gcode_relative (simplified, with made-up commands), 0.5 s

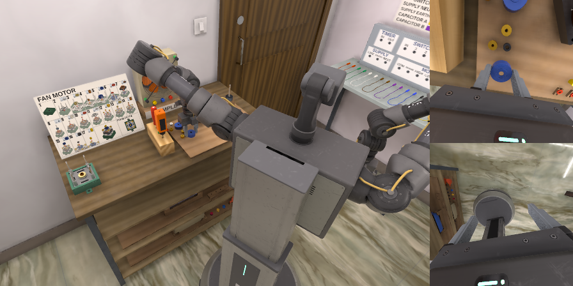R 342 -180 914, 0 0 -100, 0 -100 0, 110. L 193 548 888, 0 0 -100, 93 -37 0, 43. Base. Camera -587 -133 1762, 61 42 -67, 58 -81 2

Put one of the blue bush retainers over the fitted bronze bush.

T2 G91 G1 X5.5 Y92.7 Z69.3 A0.0 B0.0 C0.0 S31.9
